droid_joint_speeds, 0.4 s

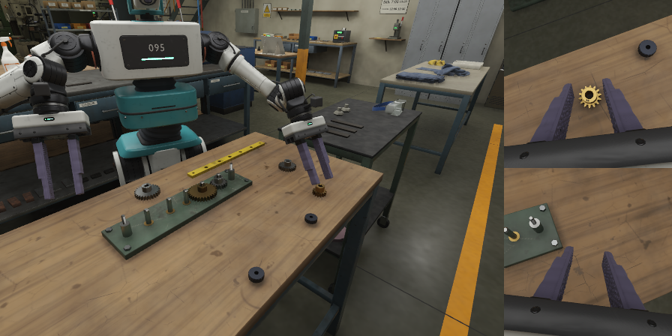R joints 41 59 -35 128 -131 95 56, 486 -303 111, 52 -8 -85, -14 -99 0, 44. L joints 43 39 -35 95 -147 83 37, 628 303 55, 57 7 -82, 12 -99 0, 44. Torso joints 379. Base. Camera 1112 -204 443, -76 44 -48, 49 87 2

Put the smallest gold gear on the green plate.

[0.00, 0.00, 0.00, 0.00, 0.00, 0.00, 0.00, 0.65, -0.07, -0.01, -0.03, -0.08, -0.05, -0.13, 0.00, 0.65, 0.000, 0.000, 0.000, 0.000]
